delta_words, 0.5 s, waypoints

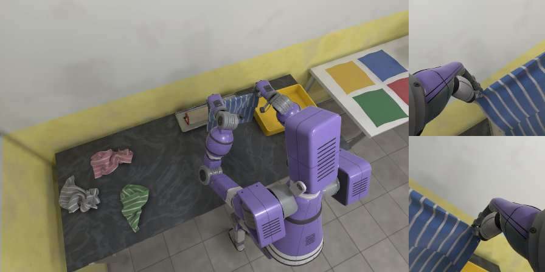R 267 906 771, -16 87 47, -30 -49 82, 0, tips 15 42 123, 22 52 126, 4 51 125, -13 47 121. L 49 905 691, -17 87 47, 30 49 -82, 0, tips 16 -42 124, 23 -54 127, 7 -51 125, -13 -47 122. Base. Camera 1308, 0 87 49, 100 0 0

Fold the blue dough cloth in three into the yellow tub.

R right 1 away 1 tipaway 0t505531483i496474487m501490495r500500500 L up 1 tipaway 0t504464480i496526487m498511494r500500500 B500410501
